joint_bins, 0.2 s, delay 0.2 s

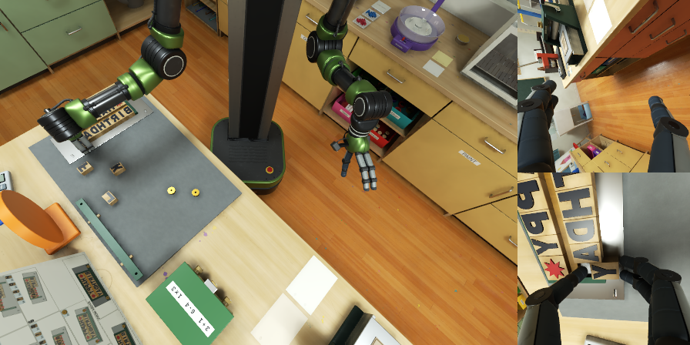R joints 48 12 77 -47 -88 -90, 320 -630 37, -8 -9 -99, 72 68 -12, 45, tips 0 -32 145, 12 31 147, -12 30 146. L joints 10 -12 124 0 -100 -1, 495 295 176, 77 14 -62, -61 -9 -78, 126, tips 0 75 145, 12 -74 147, -12 -74 147. Torso joints 691. Base. Camera 793 -92 869, -41 10 -91, 2 99 10

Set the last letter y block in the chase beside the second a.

130 128 127 124 130 129 91 128 128 128 128 128 128 128 128 128 128 128 128 128 128 128 255 128 128 128 128 128 128 128 128 128 128 128 128 128
